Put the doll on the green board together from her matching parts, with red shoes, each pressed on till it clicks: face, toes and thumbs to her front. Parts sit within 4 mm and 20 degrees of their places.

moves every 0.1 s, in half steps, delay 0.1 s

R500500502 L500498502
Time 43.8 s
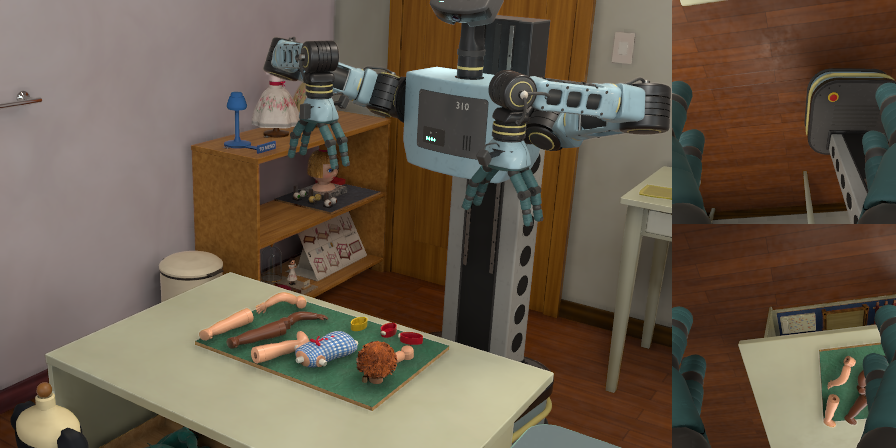C519 R497612714500600500574500432112t519434631i519566631m481566631r481434631e475569786 L584614630500600500426500568111t519566631i519434631m481434631r481566631e654571657

B502502500
B507508499
B514516497
B521525496
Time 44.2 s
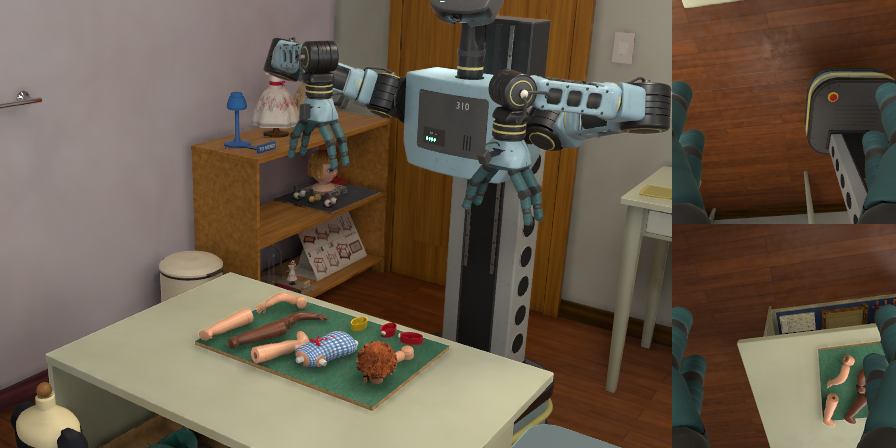C519 R497612712500600500573500432112t519434631i519566631m481566631r481434631e475569784 L584613628501600500427501568111t519566631i519434631m481434631r481566631e654571656

B527533495
B532540494
B537545492
B541549492
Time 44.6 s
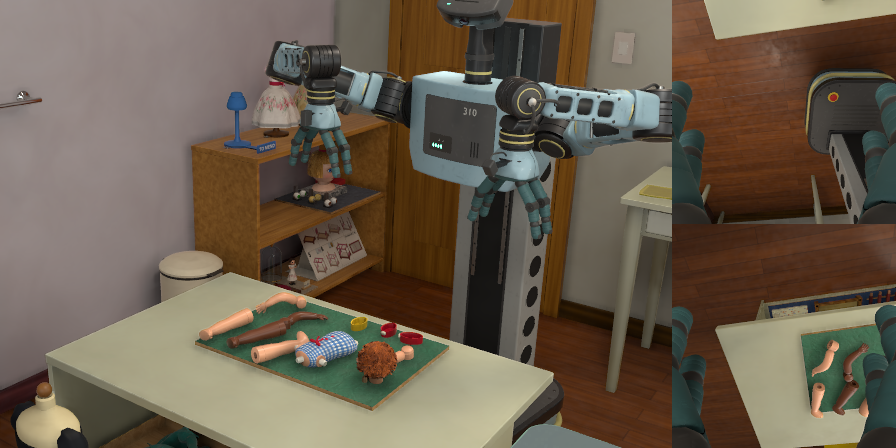C519 R498612695500600500572500431112t519434631i519566631m481566631r481434631e477569770 L584614610501600500428500569111t519566631i519434631m481434631r481566631e655571639

B544552492
B546554491
R502498502 B546554491
B545553491
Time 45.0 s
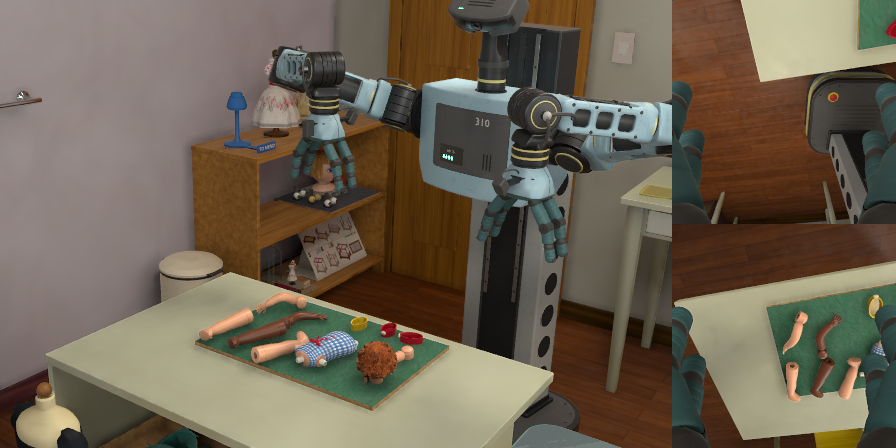C519 R500612665500600500570500429112t519434631i519566631m481566631r481434631e482569739 L583614578501600500430500571111t519566631i519434631m481434631r481566631e655571602

B543551492
B540548492
B535543493
B530537494
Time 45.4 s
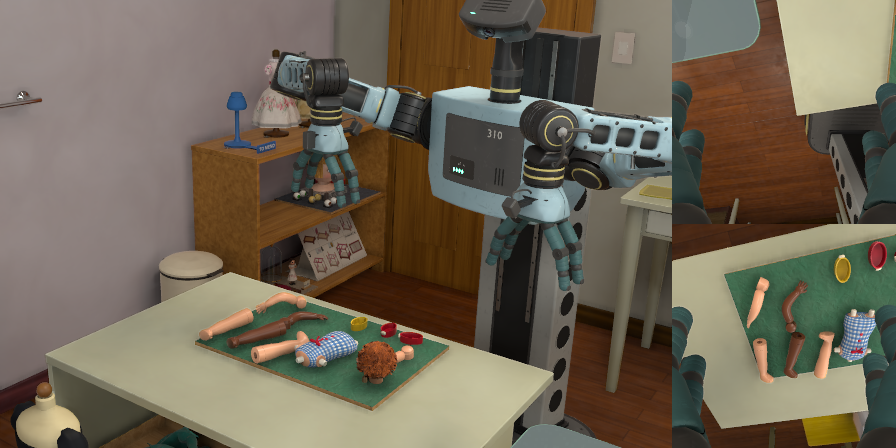C519 R501612642500600501569500427112t519434631i519566631m481566631r481434631e484569716 L582614552500600500431500573111t519566631i519434631m481434631r481566631e655571575

B525529496
B518522497
B511513498
hold
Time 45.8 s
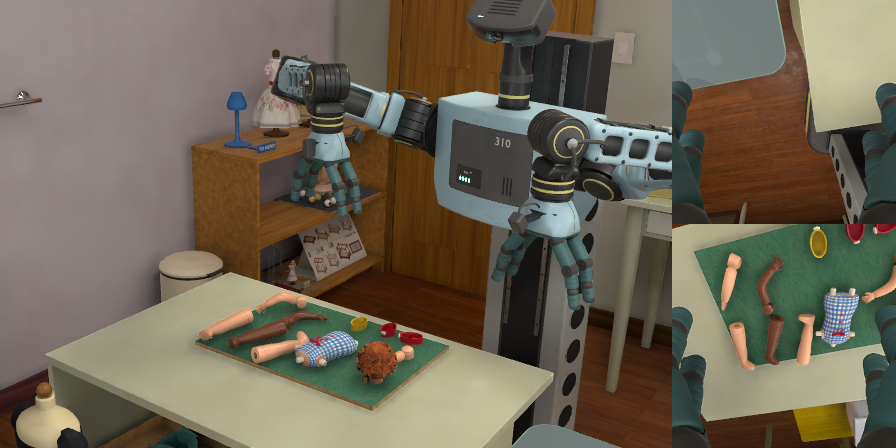C519 R501612631500600501568500427112t519434631i519566631m481566631r481434631e485569706 L582614540501600500432500573111t519566631i519434631m481434631r481566631e654571563

hold
hold
hold
hold
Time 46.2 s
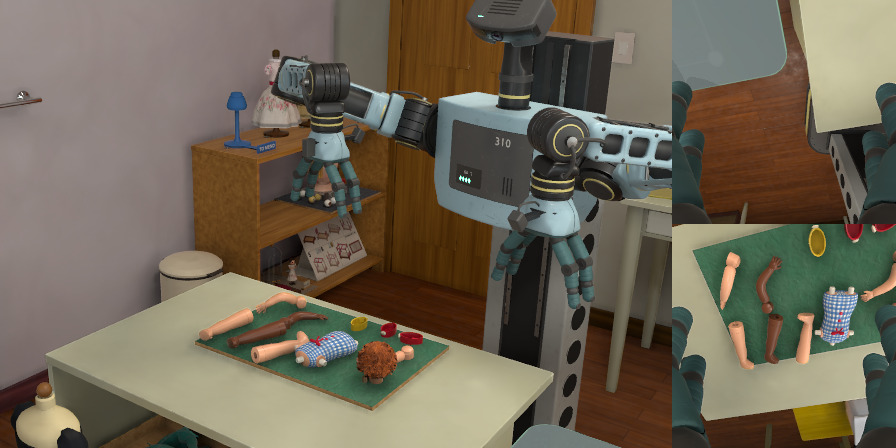C519 R501612631500600500568500427112t519434631i519566631m481566631r481434631e485569704 L582614541500600500432500573111t519566631i519434631m481434631r481566631e654571562

hold
Lt500506498i500494498m500494498r500506498
Lt500515492i500485492m500485492r500515492
Lt500523486i500477486m500477486r500524486
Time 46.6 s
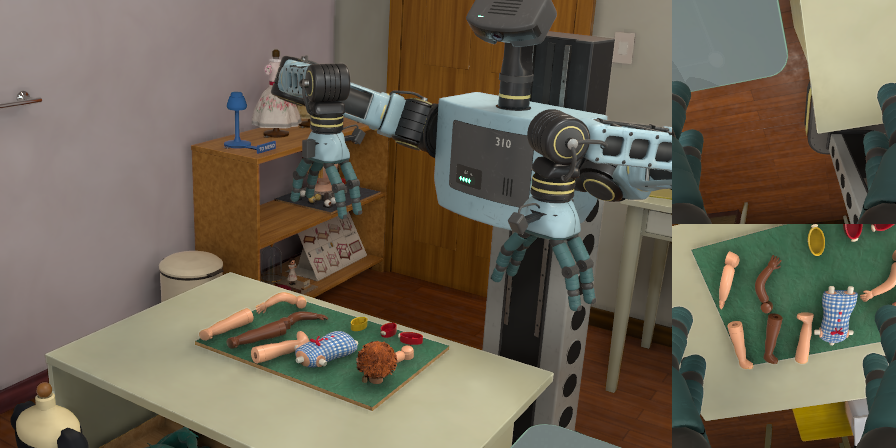C519 R501612630500600500568500427112t519434631i519566631m481566631r481434631e485569704 L582614540501600500432500573111t519572629i519429629m481429629r481571629e654571562

Lt500523484i500477484m500477484r500523484
Li500483487m500483487r500517487
hold
hold
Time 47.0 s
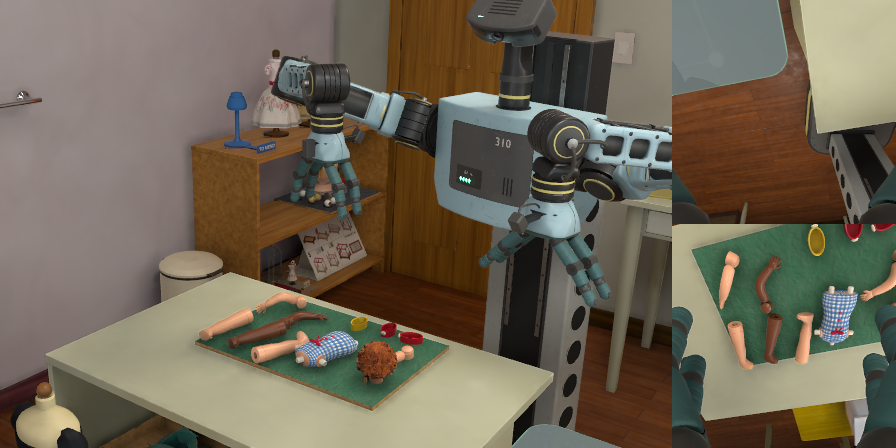C519 R501612630500600500568500427112t519434631i519566631m481566631r481434631e485569704 L582614540501600500432500573111t519593614i519408615m481408615r481592615e654571562

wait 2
Rt500494497i500506497m500506497r500494497
Rt500484492i500516492m500516492r500484492
Rt500476486i500524486m500524486r500476486
Rt500477484i500524484m500524484r500476484
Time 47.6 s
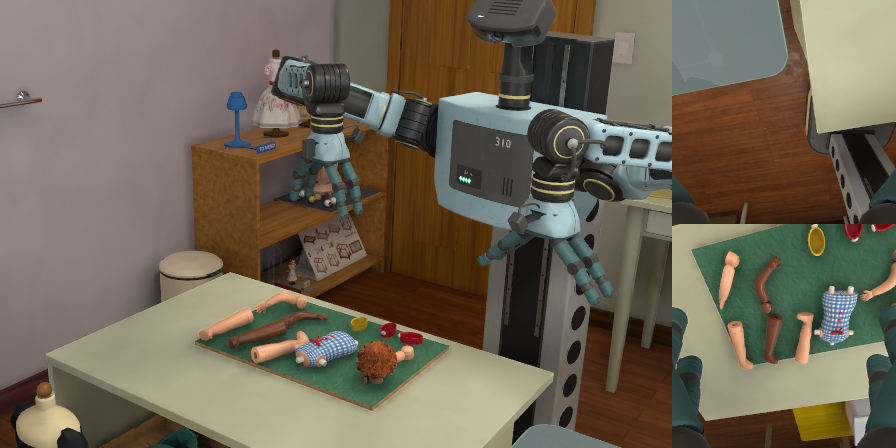C519 R501612630500600500568500427112t519428629i519570629m481570629r481430629e485569704 L582614540501600500432500573111t519595613i519406613m481406613r481595613e654571562

hold
hold
hold
hold
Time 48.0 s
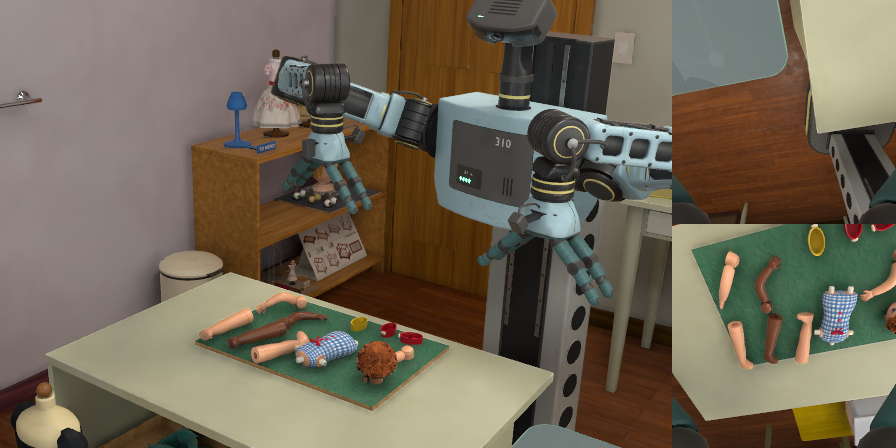C519 R501612630500600500568500427112t519406613i519594614m481594614r481406614e485569704 L582614540501600500432500573111t519595613i519406613m481406613r481595613e654571562

R502506494500492500500t500508506i500493505m500493505r500507505 L495504510t500492506i500508506m500508506r500492506
R501516486500482500500t500514509i500487508m500487508r500513508 L489512517t500486509i500513509m500513509r500486509
R503528474500470500500 L481524527i500513509m500513509
R504538466500460500500t500512507i500490505m500490505r500510505 L476532533t500489506i500512507m500512507r500490505
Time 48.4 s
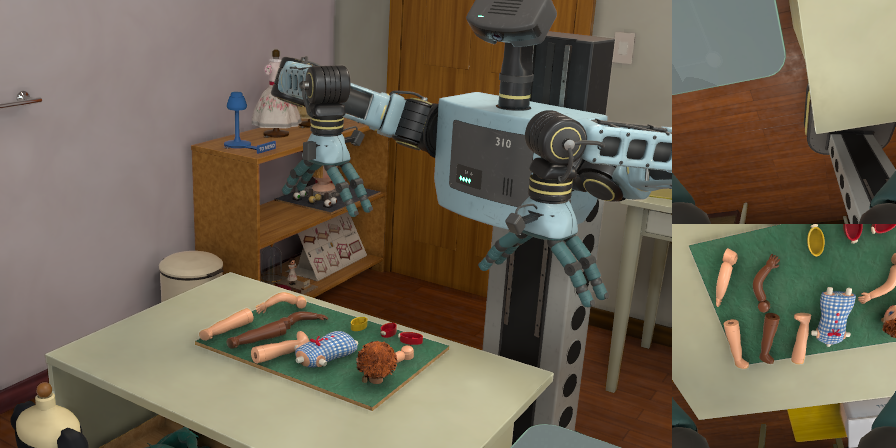C519 R502613629500600500572500430112t519415619i519586619m481586619r481414619e485569703 L581615541501600500432500573111t519585620i519413619m481413619r481586619e654571562

R504544460500454500500t500512508i500489507m500489507r500511507 L470542542t500490507i500511507m500511507r500490506
R506546456498450500500t500510507i500489507m500489507r500511507 L465548548t500487508i500510506m500510506r500489507
R504546456498448500500t500503501i500494503m500494503r500506503 L461554554t500488507i500513508m500513508r500488508
R505546454498446500500t500514505i500477508m500477508r500523508 L459556556t500486504i500513506m500513506r500488506
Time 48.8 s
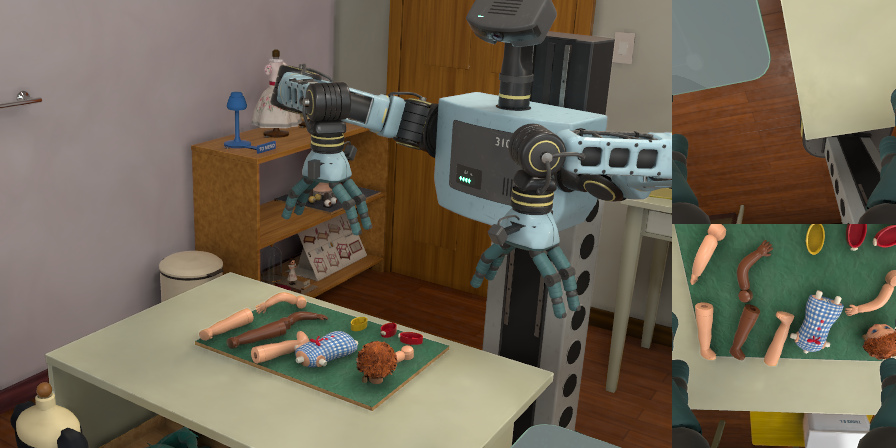C519 R502620622500600501587500450112t519428628i519574626m481574626r481426626e485572697 L576622547501600500432501573111t519572628i519426626m481426626r481574626e651571561

R506546456498446500500t500505502i500494503m500494503r500506503e506518458 L457556558500502502500t500488502i500512504m500512504r500488504
R505548454498448500500t500517506i500477507m500477507r500523507 L457556556t500487501i500512502m500512502r500488502
R506548456500448498500t500495499i500507498m500507498r500493498 L457556556t500488500i500513500m500513500r500486500e454490493
R505548454498448500500 L459556556t500489500i500512500m500512500r500488500e450488495
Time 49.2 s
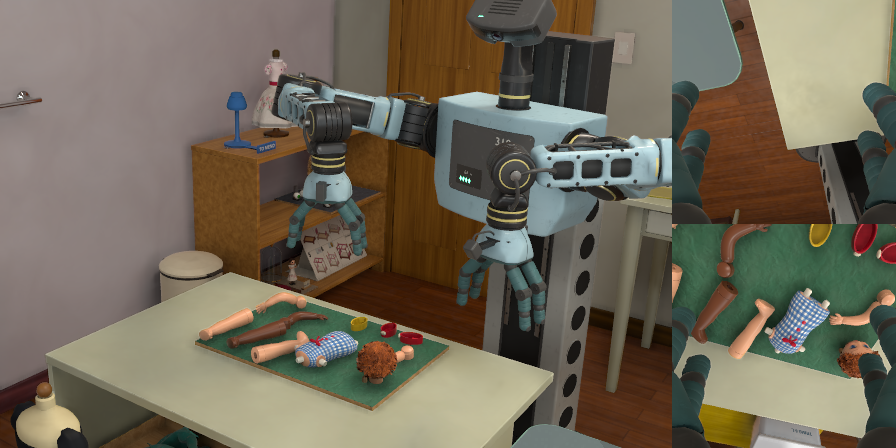C519 R503628615500600501597500477104t519439632i519559632m481559632r481441632e486576690 L569631556501600500433501574100t519556631i519440631m481440631r481560631e646570559

R503546454498448500500 L459556556t500489500i500511500m500511500r500489500
R503546454498446500500 L459556556t500489500i500511500m500511500r500488500
R503546454498448500500 L459556556t500489500i500511500m500511500r500488500
R506548456498448500500 L457556558t500489500i500511500m500511500r500489500
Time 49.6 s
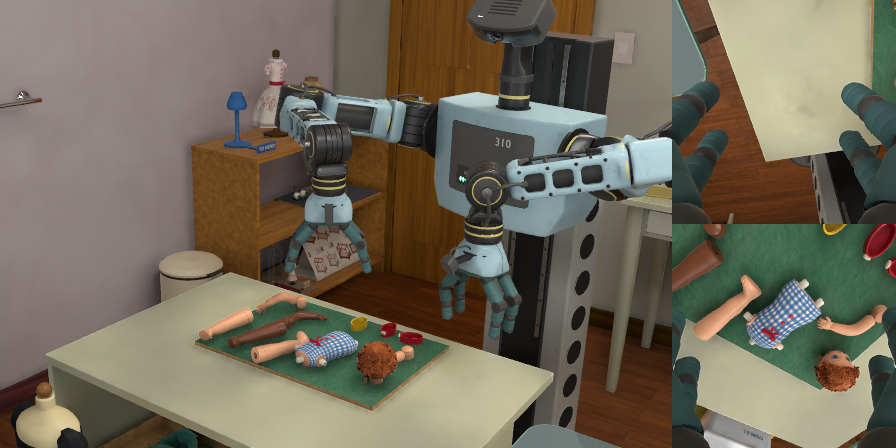C519 R503636606501600501600499509112t519430629i519570629m481570629r481430629e488581681 L562641565501600500433501574069t519541631i519455631m481455631r481545631e636569558

R506548456498448500500 L457556556500502502500t500488500i500511500m500511500r500488500
R506550456498446500500 L459558556t500488500i500511500m500511500r500488500
R504550458498446500500e522524457 L463558550t500495500i500512500m500512500r500488500
R504552462500448500500 L468558544t500494500i500512500m500512500r500489500
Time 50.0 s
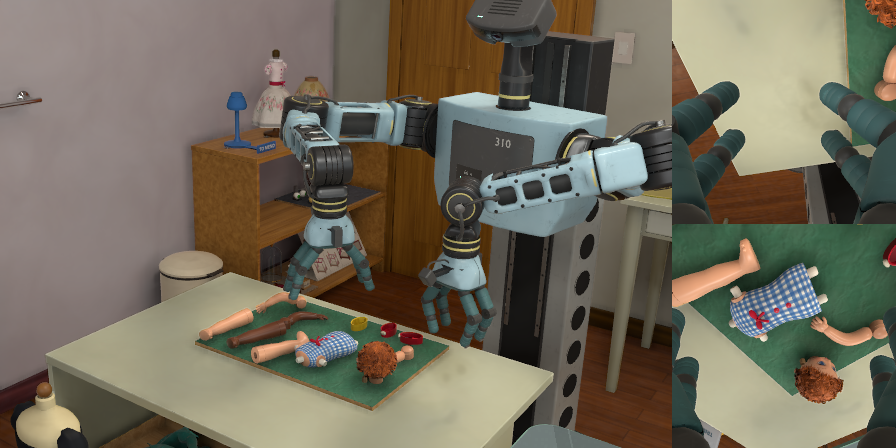C519 R504643600501600501594499534112t519430629i519570629m481570629r481430629e490584676 L556649573501600499433501574047t519528631i519465631m481465631r481533631e628569558

R502556472498458500500 L478552531t500491498i500511498m500511498r500489498
R503556482498470500500 L489544519t500497500i500505500m500505500r500496500
R502544492498482500500 L496530508t500491497i500514496m500514496r500486496
Lt500503501i500500501m500500501r500501501
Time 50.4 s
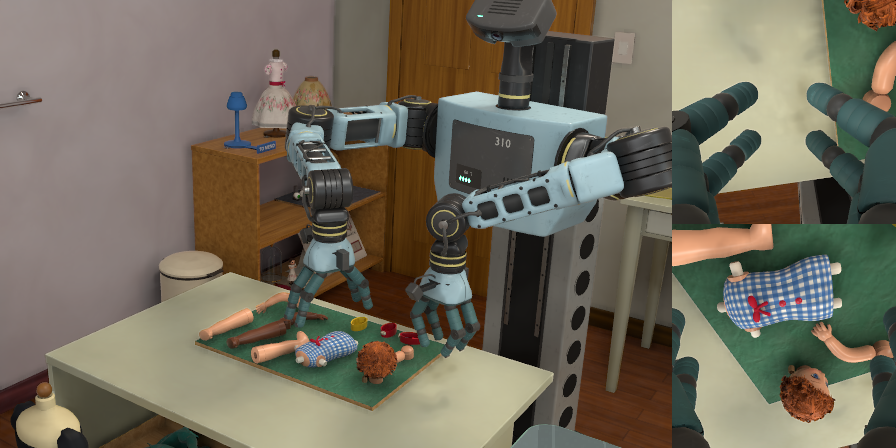C519 R504652595501600501584498554112t519430629i519570629m481570629r481430629e493588671 L552657578500600500433500575030t519522631i519476631m481476631r481524631e620572558

hold
L500500502
hold
Li500498500m500498500
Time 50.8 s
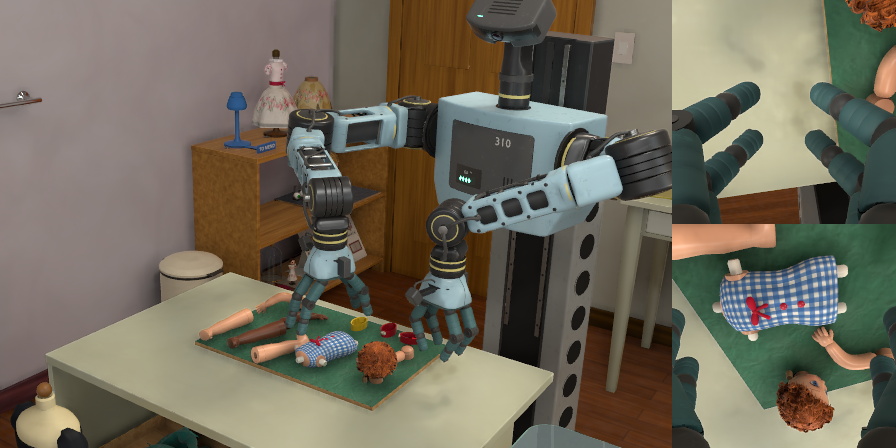C519 R504654595501600501583498556112t519430629i519570629m481570629r481430629e493590670 L552659578500600500433500575031t519524631i519477631m481477631r481524631e619573558

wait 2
R500498504
L502498504
hold
R502498504
L500498502
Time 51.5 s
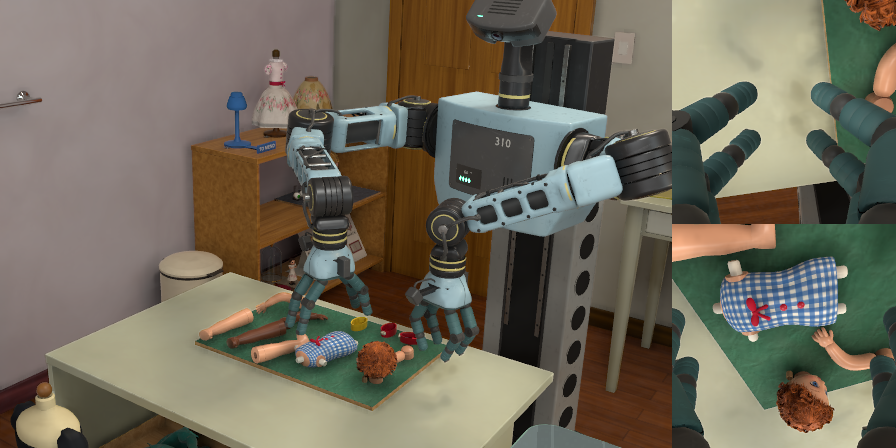C519 R504654595501600501583499556112t519430629i519570629m481570629r481430629e493590670 L552659578500600500433500575033t519525631i519475631m481475631r481524631e619573558

hold
R500498502
R500498502
R500510502
R500530500
R500554500500500502500
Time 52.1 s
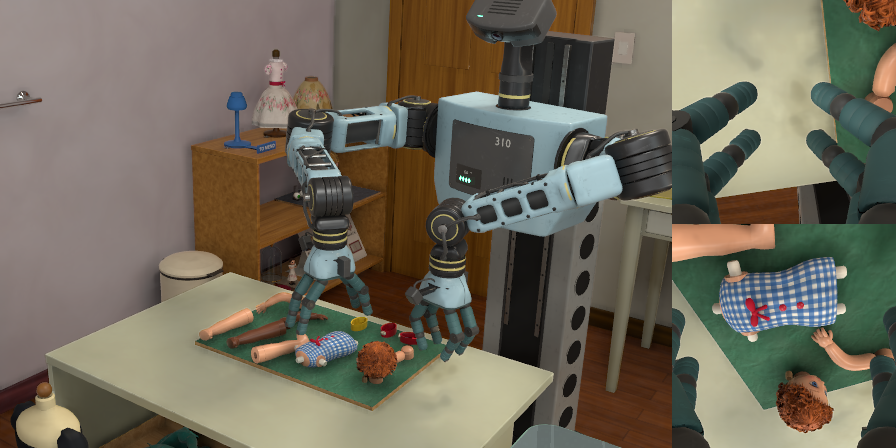C519 R504655595501600501583499556112t519430629i519570629m481570629r481430629e493591670 L552659578500600500433500575033t519525631i519475631m481475631r481524631e619573558

R500574500
R500576502e508532492
R500568502 Le496496502
R500548504
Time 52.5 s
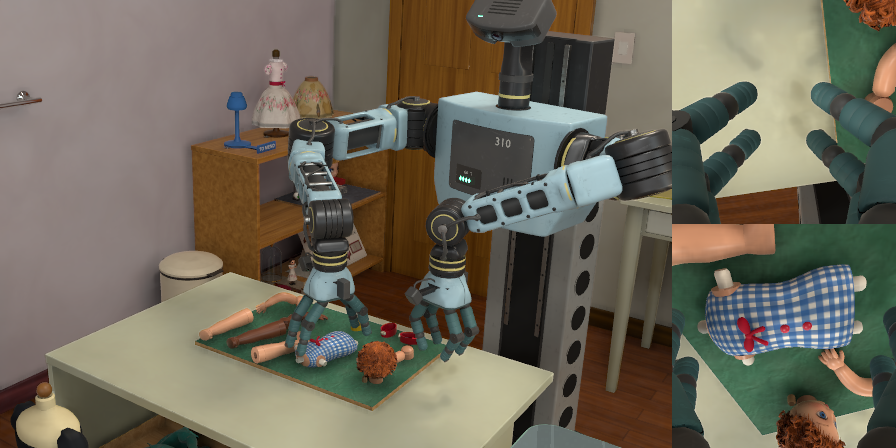C519 R504665595501600501583499556112t519430629i519570629m481570629r481430629e494595669 L552659578500600500433500575033t519525631i519475631m481475631r481524631e619573558

hold
R502512502
hold
hold
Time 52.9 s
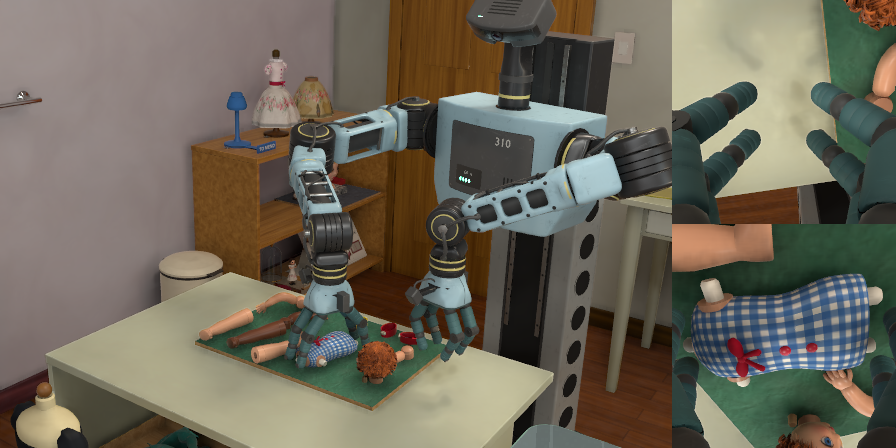C519 R504670595501600501583499556112t519430629i519570629m481570629r481430629e495597669 L552659578500600500433500575033t519525631i519475631m481475631r481524631e619572558

R500498502
hold
Rt500513502i500489502m500489502r500511502
hold
Ri500491502m500491502r500509502
Rt500499500i500486501m500486501r500514501
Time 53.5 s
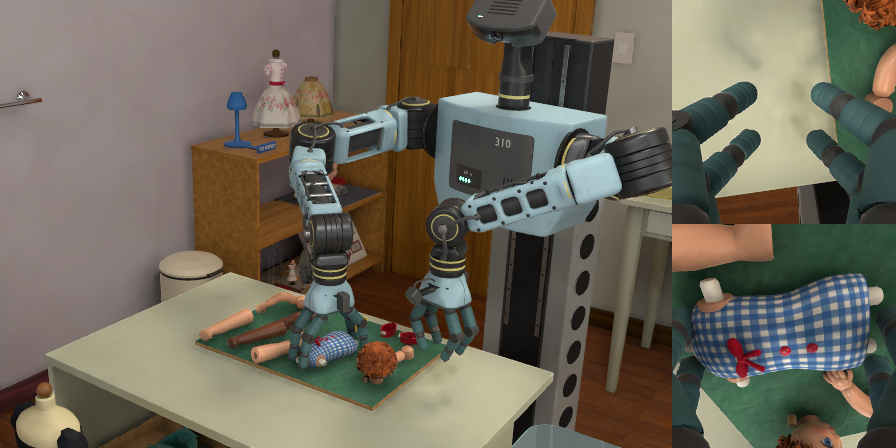C519 R504670595501600501583499556104t519441631i519562630m481562630r481438630e495597669 L552659578500600500433500575033t519525631i519475631m481475631r481524631e619572558

Ri500486501m500498501r500514501
hold
Rt500508502i500494501m500490502r500509502
Rt500522503i500472502m500468502r500529502
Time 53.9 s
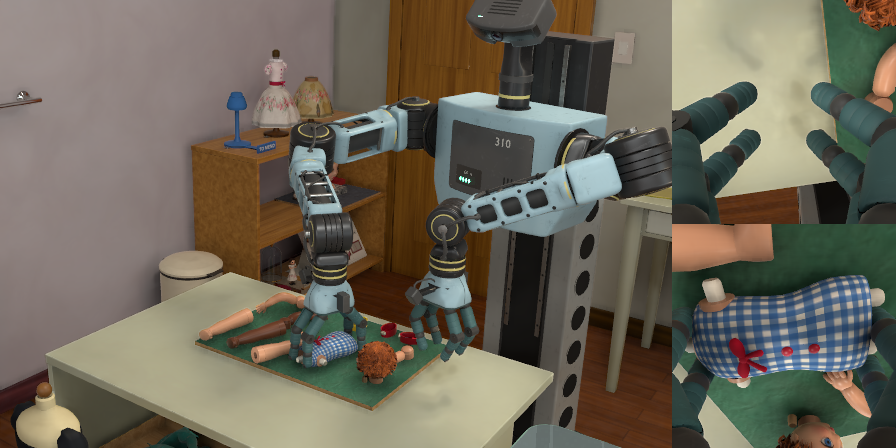C519 R504670595501600501583499556101t519438631i519555631m481560631r481444630e495597669 L552659578500600500433500575033t519525631i519475631m481475631r481524631e619572558

Rt500535501i500452496m500448496r500549496
Rt500537500i500445492m500443493r500555492
Ri500445491 L498498504
Rm500443492 L494496508
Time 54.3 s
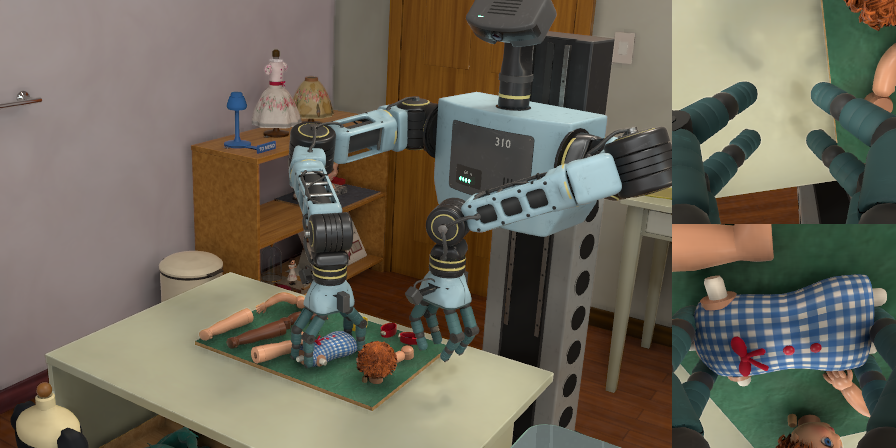C519 R504670595501600501583499556095t519443631i519554631m481557631r481447631e495597669 L552659578500600500433500575033t519525631i519475631m481475631r481524631e619572558

R500500502i500447492 L489494515
L485492519
R500488502500502500500 L479490525
R500466502 L476488529
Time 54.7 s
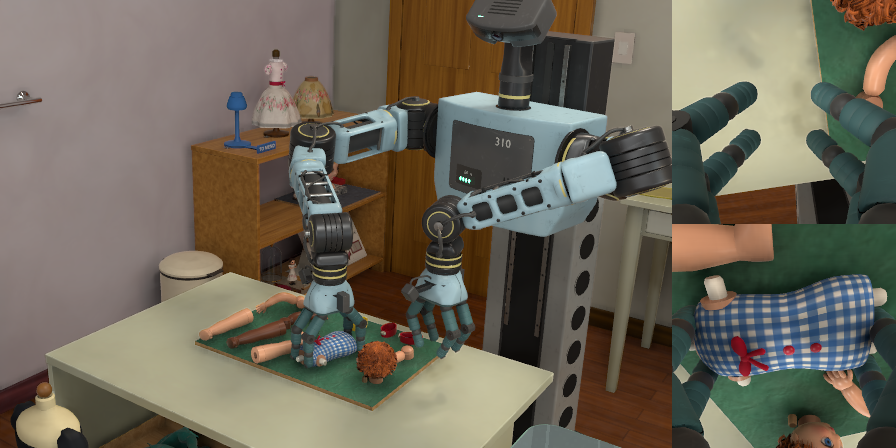C519 R504670595501600501583499556095t519442631i519554631m481557631r481447632e495597669 L550658580500600500433500575033t519525631i519475631m481475631r481524631e617571559

R500450504502512500500 L470486534
R496444506504526500500 L466484538
R493450512506540500500 L462484540
R489456517508548500500 L460484542502502500500
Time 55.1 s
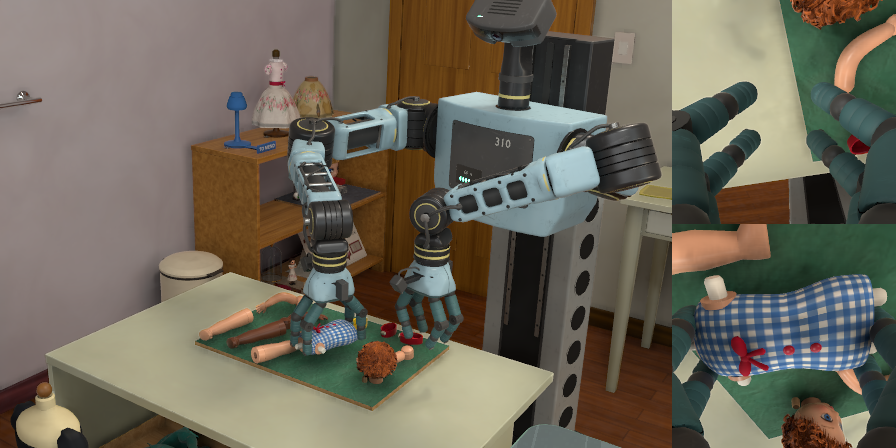C519 R504664595501600502587498549095t519442631i519554631m481557631r481447632e494595669 L545656585500600500433500574033t519525631i519475631m481475631r481524631e612571560

R485462521508550500500 L460486544e451494521
R483466523508552498500 L460490544
R479470525508552498500e493484510 L466500538500500500500
R477472527508554498500e491484515 L476512529
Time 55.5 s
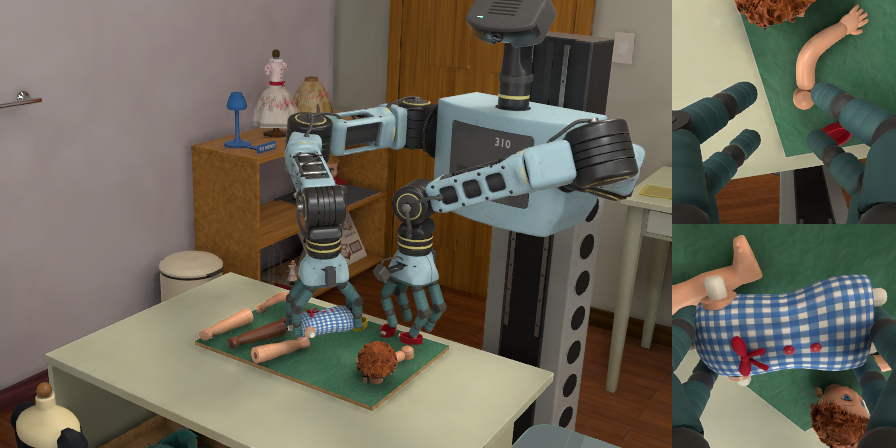C519 R502658598502600506597496524095t519442631i519554631m481557631r481447632e493592671 L539654591500600500434500575033t519525631i519475631m481475631r481524631e605570563

R477474527508554500500e491484515 L485520519
R480476529508552500500e491486515 L493524510
R478476529510552499500 L498520504
R478476529508552500500 L500514502
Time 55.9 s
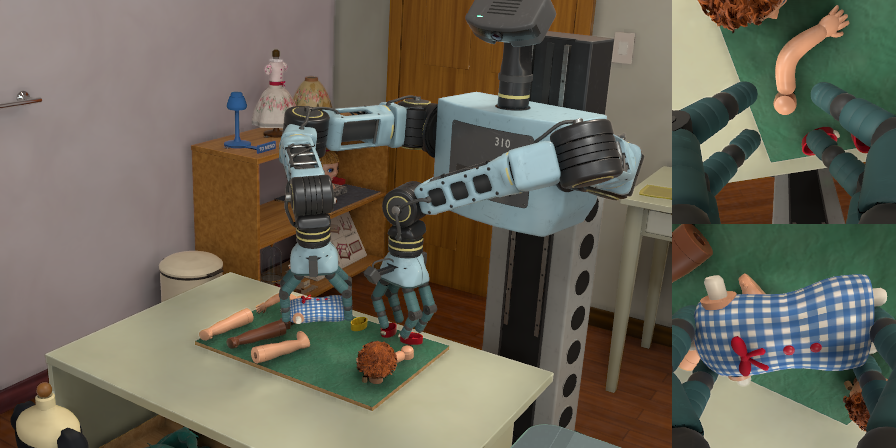C519 R497654603506599509600495491095t519442631i519554631m481557631r481447632e491589674 L536658594501600500434500575033t519525631i519475631m481475631r481524631e600572565

R478476529508554498500
R478476529508554498500
R478476529508552498500
R476478529508552500500
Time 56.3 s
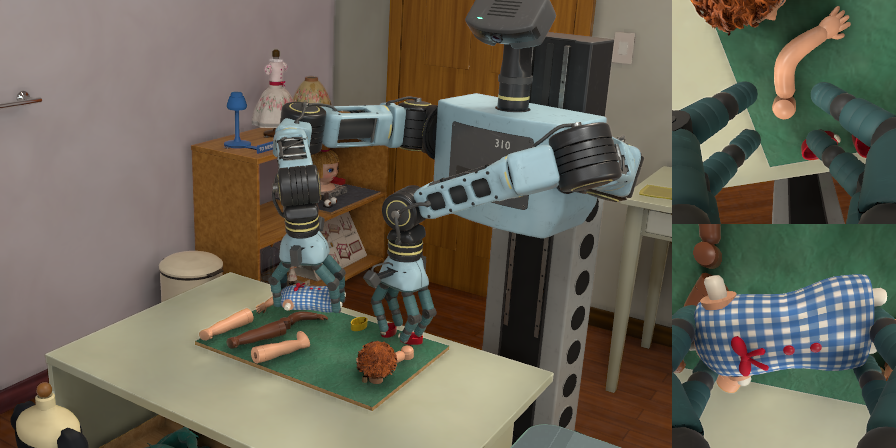C519 R494650607509599511594495466095t519442631i519554631m481557631r481447632e489588677 L536658594500600500434500575033t519525631i519475631m481475631r481524631e600572565

R478478531508552500500
R478478531508554500500
R478478531510554497500e491488523
R478476531510552497500
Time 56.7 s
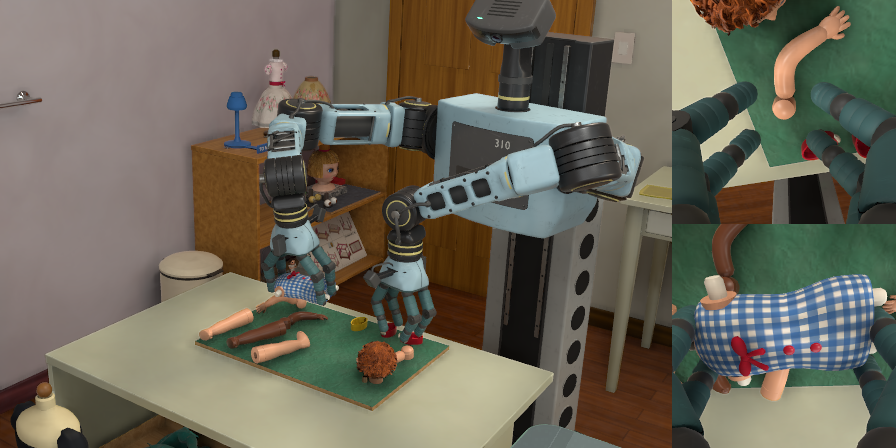C519 R491647612513598512580497440095t519442631i519554631m481557631r481447632e487587681 L536658594500600500434500575033t519525631i519475631m481475631r481524631e600572565

R478476529508552498500
R478476529508552500500
R480476529508552500500
R479472527508554500500t499536500i501446492m501443492r501552491
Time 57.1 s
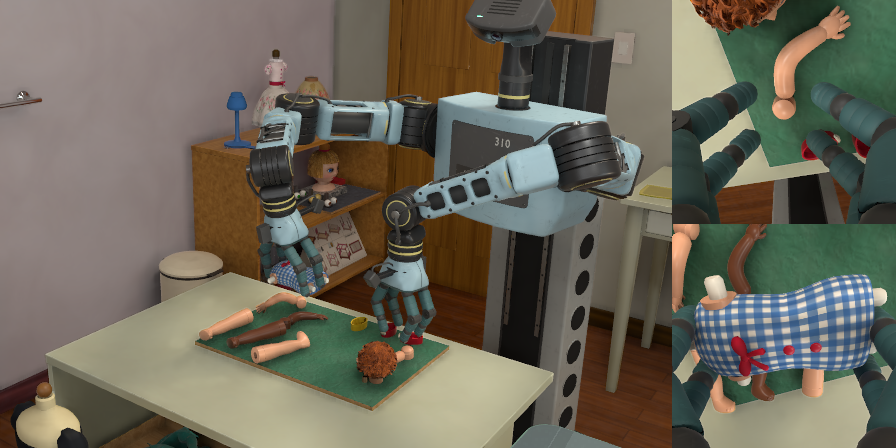C519 R487644616517598512560499420095t519442631i519554631m481557631r481447632e486585685 L536658594500600500434500575033t519525631i519475631m481475631r481524631e600572565

R487470523508554500500i501446492m501443492r501552492
R497466514508554498500i501446492m501443492r501552492
R510468501508552498500i501446492m501443492r501552492e502482502
R520472491508552498500i501446492m501443492r501552492e504486492
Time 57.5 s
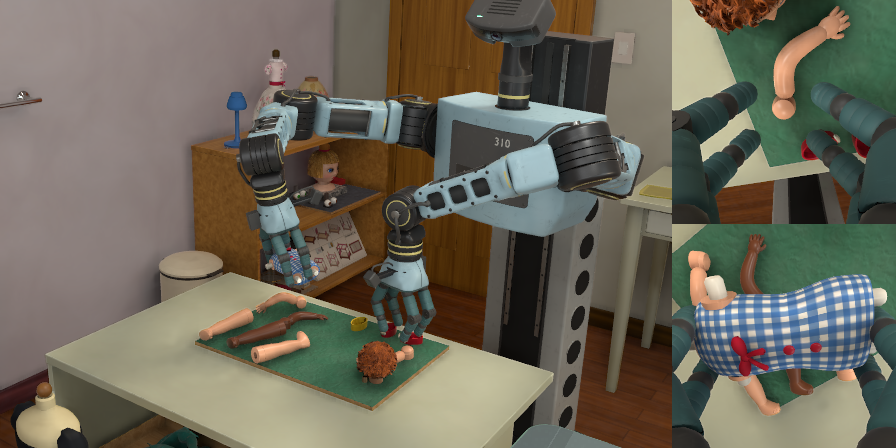C519 R485639619521597510534502406095t519442631i519554631m481557631r481447631e485584689 L536658594500600500434500575033t519525631i519475631m481475631r481524631e600572565

R527478480508552500500i501446492m501443492r501552492e507484486
R531482476508552500500i501446492m501443492r501552492
R531486474508552500500i501446492m501443492r501552492
R533488474508552498500i501446492m501443492r501552492
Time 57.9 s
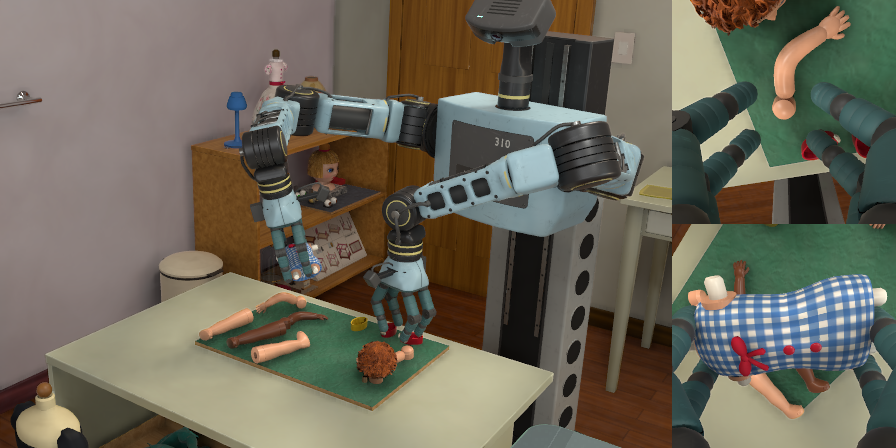C519 R489636616524597508507507400095t519442631i519554631m481557631r481447631e485581688 L536658594500600500434500575033t519525631i519475631m481475631r481524631e600572565

R533488474508554498500i501446492m501443492r501552492
R533488474508554498500i502446492m502443492r502552492
R533488474508554498500i502446492m502443492r502552492
R533490474508552500500i502446492m502443492r502552492
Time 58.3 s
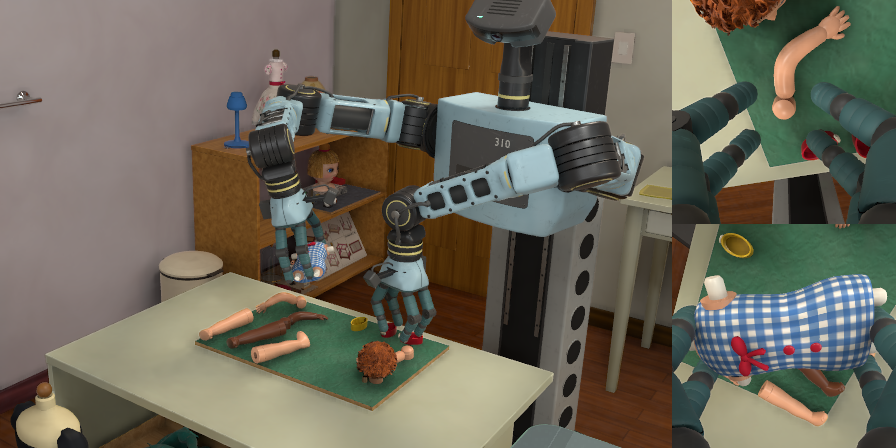C519 R494634612527596505478511403095t519442631i519554631m481557631r481447631e486580686 L536658594500600500434500575033t519525631i519475631m481475631r481524631e600572565

R533490474508552500500i502446492m502443492r502552492
R533490474506552500500i502446492m502443492r502552492e507488486
R531488474506550498500i502446492m502443492r502552492e507488490
R529490476506546498500i502446492m502443492r502552492e507490490
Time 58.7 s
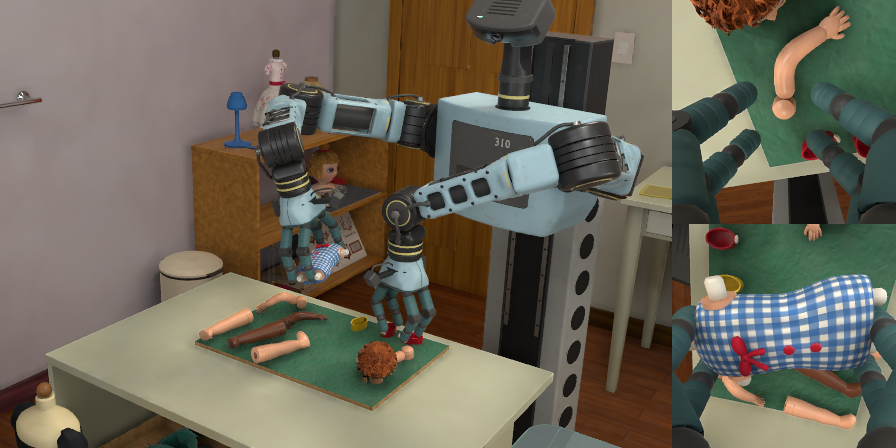C519 R498633608528596501451515414095t519442631i519554631m481557631r481447631e487580684 L536658594500600500434500575033t519525631i519475631m481475631r481524631e600572565

R523492483504536498500i502446492m502443492r502552492e505494490
R515494489i502446492m502443492r502552492
Ri502446492m502443492r502552492
Rt498536500i502446492m502443492r502552492
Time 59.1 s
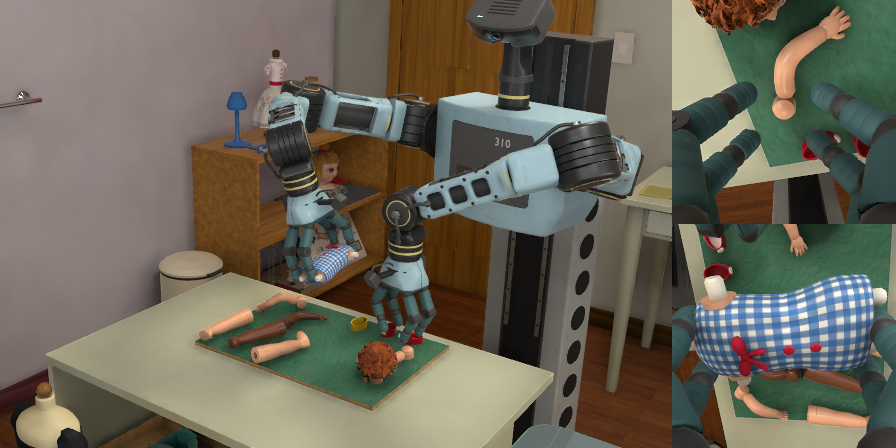C519 R502632605529596498436518425095t519442631i519554631m481557631r481447631e488578683 L536658594500600500434500575033t519525631i519475631m481475631r481524631e600572565

Ri502446492m502443492r502552492
R502498502i502446492m502443492r502552492
Ri502446492m502442492r502552492
Ri502446492m502442492r502552492 L502508502
Ri502446492m502442492r502552492 L502526502
Ri502446492m502443492r502552492 L502546502
